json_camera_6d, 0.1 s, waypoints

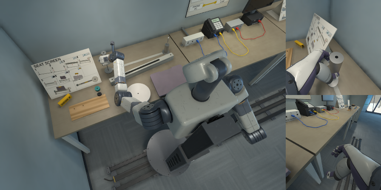R 564 -50 1364, -28 6 96, 84 -47 27, 60, tips 15 9 124, 24 84 125, 7 84 125, -10 40 66, -21 40 60. L -309 -297 1337, -14 -16 98, 97 -21 10, 32, tips 15 -23 124, 24 -69 125, 6 -70 125, -10 -43 56, -22 -42 50. Base. Camera 1962, 1 -49 -87
{"right": {"position": [0.564, -0.050, 1.364], "rotation": [-0.469, -0.879, -0.083, 0.838, -0.473, 0.273], "gripper": 0.060, "thumb": [0.015, 0.009, 0.124], "index": [0.024, 0.084, 0.125], "middle": [0.007, 0.084, 0.125], "ring": [-0.010, 0.040, 0.066], "little": [-0.021, 0.040, 0.060]}, "left": {"position": [-0.309, -0.297, 1.337], "rotation": [-0.188, -0.964, -0.186, 0.972, -0.210, 0.105], "gripper": 0.032, "thumb": [0.015, -0.023, 0.124], "index": [0.024, -0.069, 0.125], "middle": [0.006, -0.070, 0.125], "ring": [-0.010, -0.043, 0.056], "little": [-0.022, -0.042, 0.050]}, "base": [0.000, 0.000, 0.000]}

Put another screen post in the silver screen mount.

{"right": {"position": [0.564, -0.050, 1.364], "rotation": [-0.470, -0.879, -0.083, 0.838, -0.473, 0.273], "gripper": 0.059, "thumb": [0.015, 0.009, 0.124], "index": [0.024, 0.085, 0.125], "middle": [0.007, 0.084, 0.125], "ring": [-0.010, 0.041, 0.065], "little": [-0.022, 0.040, 0.059]}, "left": {"position": [-0.308, -0.256, 1.408], "rotation": [-0.187, -0.963, -0.193, 0.972, -0.210, 0.106], "gripper": 0.017, "thumb": [0.016, -0.051, 0.115], "index": [0.022, -0.055, 0.121], "middle": [0.006, -0.056, 0.120], "ring": [-0.010, -0.043, 0.056], "little": [-0.021, -0.042, 0.050]}, "base": [0.000, 0.000, 0.000]}
